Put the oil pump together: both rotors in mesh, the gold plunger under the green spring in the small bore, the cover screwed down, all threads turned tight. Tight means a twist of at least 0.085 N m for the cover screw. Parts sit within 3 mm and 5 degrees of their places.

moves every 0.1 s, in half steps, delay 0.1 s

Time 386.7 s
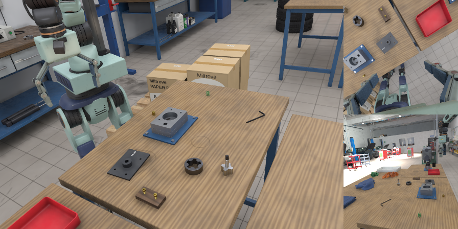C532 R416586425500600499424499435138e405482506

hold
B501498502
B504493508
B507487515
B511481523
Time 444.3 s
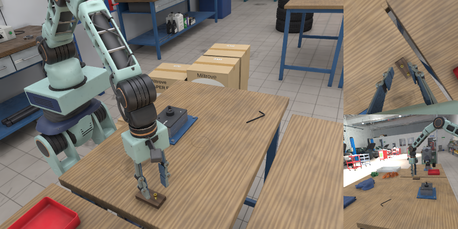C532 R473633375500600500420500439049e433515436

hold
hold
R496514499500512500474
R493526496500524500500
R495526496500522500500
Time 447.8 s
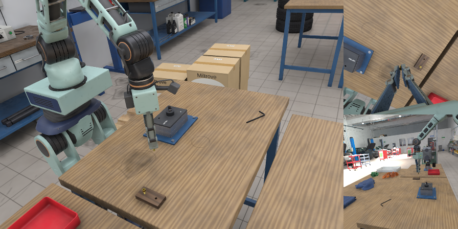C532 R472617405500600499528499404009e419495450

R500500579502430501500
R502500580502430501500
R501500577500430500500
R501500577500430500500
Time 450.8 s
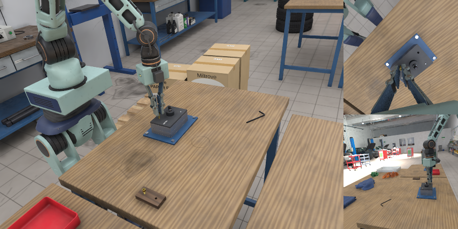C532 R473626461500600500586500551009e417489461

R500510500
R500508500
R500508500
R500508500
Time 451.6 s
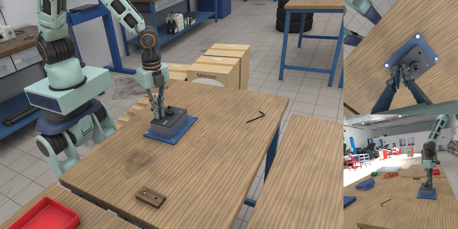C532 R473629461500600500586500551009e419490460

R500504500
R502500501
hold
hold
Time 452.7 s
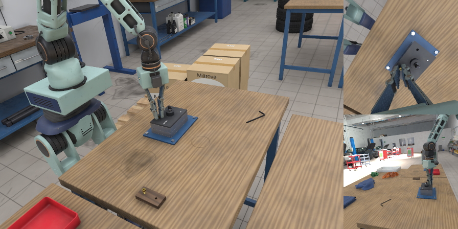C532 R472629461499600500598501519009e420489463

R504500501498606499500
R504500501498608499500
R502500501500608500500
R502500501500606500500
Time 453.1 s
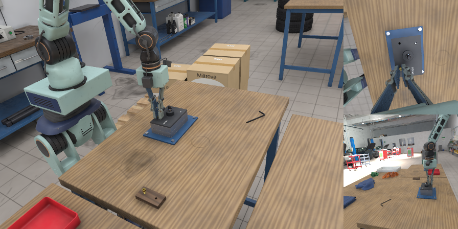C532 R472629461500600500587500451009e422488468

R502500501500606500500
R502500501498608499500
R502502501498606499500
R502502501500606500500
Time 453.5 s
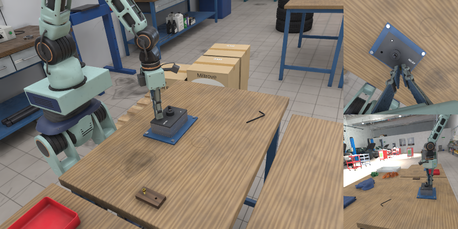C532 R472629460500600500525500403009e423488474

R502502501500606500500
R502502501499606502500
R501502502499608502500
R501502502500606500500
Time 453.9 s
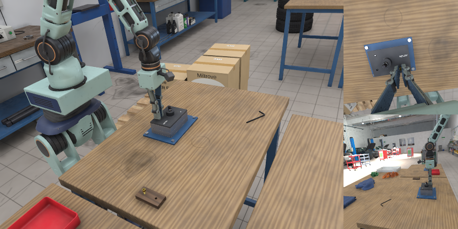C532 R472629460500600500439500421009e426488481

R501502502498604499500
R501502502498606499500
R501502502500608500500
R501502502500608500500
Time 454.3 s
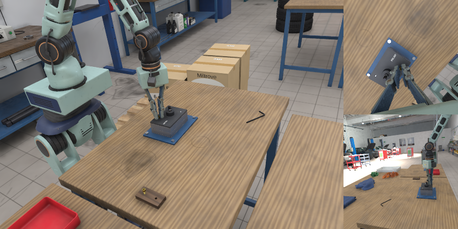C532 R472629460500600500401500489008e428488487

R501502502499606502500
R501502502499606502500
R502502501500606500500
R502502501500606500500
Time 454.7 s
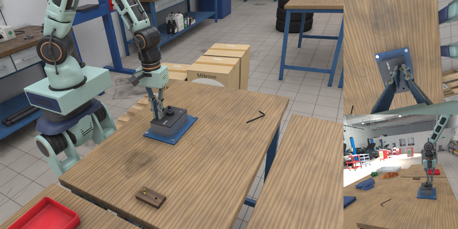C532 R472629460500600500417500555008e430489491

R502502501500598500500
R502502501498582499500
R504502501498548501500
R504502501500516500500
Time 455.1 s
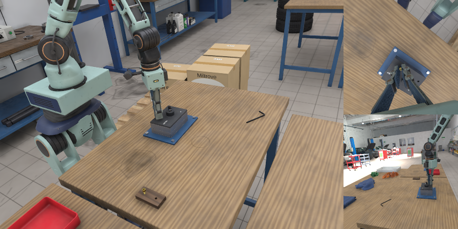C532 R472629460500600500478500598008e432491498

hold
hold
R500500500500500500500
hold
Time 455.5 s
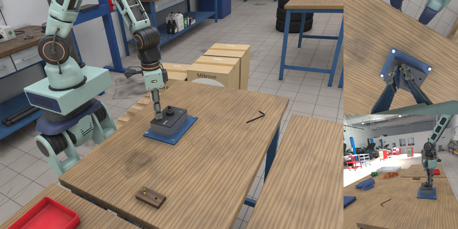C532 R472629460500600500482500598008e432491498

hold
hold
R502500501500464500510
R502500501500430500507
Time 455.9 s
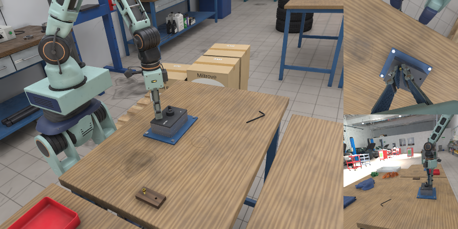C532 R472629460500600500478500598008e432491498

R502500501500410500500
R500502500502400501500
R500500500502398499500
R500498500501398498500
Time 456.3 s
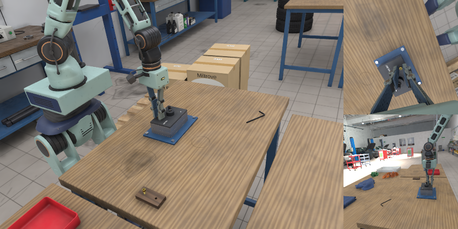C532 R473629461500600500421500561015e430490493

R500498500500398500500
R500498500500398500500
R500500500502396501500
R498500499502398501500
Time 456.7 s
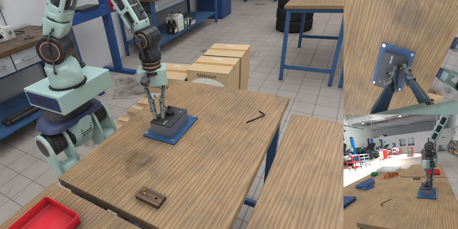C532 R473629461500600500401500487015e428488487

R500500500502398499500
R500500500501398498500
R500500500500396500500
R500498500500398500500
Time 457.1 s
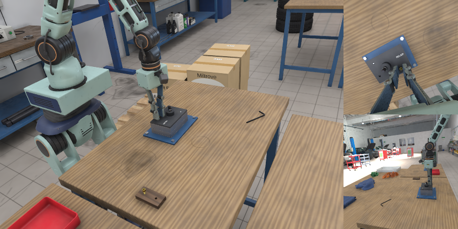C532 R473629461500600500439500421015e425488481

R500500500502398501500
R500500500502396501500
R500500500500398500500
R500500500501396498500
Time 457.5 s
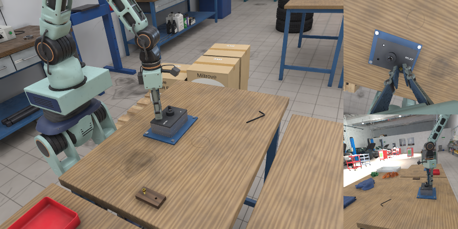C532 R473629461500600500522500403015e423488474

R500500500502396499500
R500500500502398501500
R500500500500400500500
R500500500501396498500
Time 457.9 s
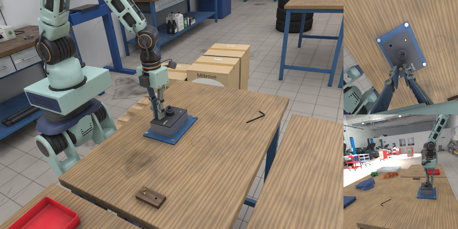C532 R473629461500600500585500447015e421488468

R498500499501396498500
R500500500500398500500
R500500500500398500500
R500502500502400501500
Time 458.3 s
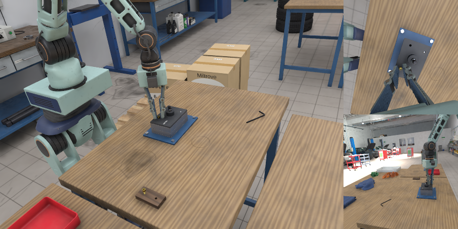C532 R473629461500600500597500523015e419489462

R500502500502408501500
R502500499501422498500
R500500500501454498500
R498500501500484500500
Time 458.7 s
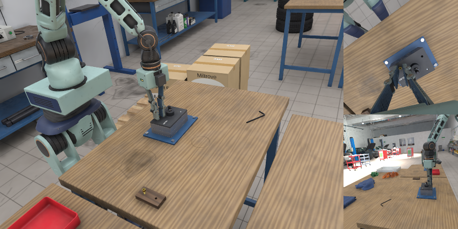C532 R473629460500600500572500569015e418491457

hold
R500500500
R500500500500502500485
R500500500500506500500
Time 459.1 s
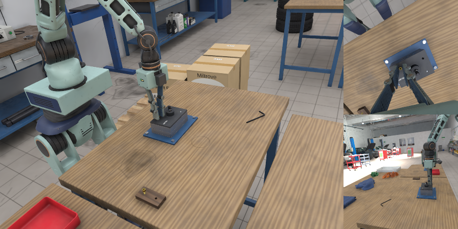C532 R473629461500600500570500572015e417491457

R500500500500516500500
R502500501500542500500
R502500501500568500500
R502500501500586500500
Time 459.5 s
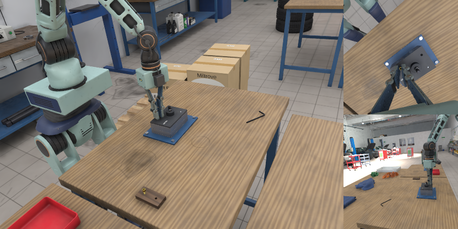C532 R472629460500600500588500547008e418490459

R502500501500598500500
R502500501500600500500
R502500501499602502500
R502500501498602501500
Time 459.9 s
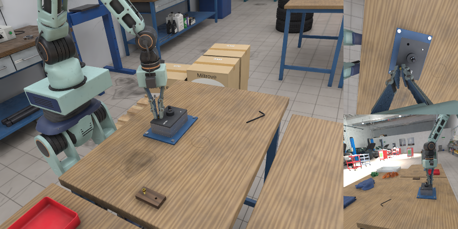C532 R472629460500600500599500483008e420489464

R502500501498602501500
R500500500500602500500
R500502500500602500500
R502502501498602499500
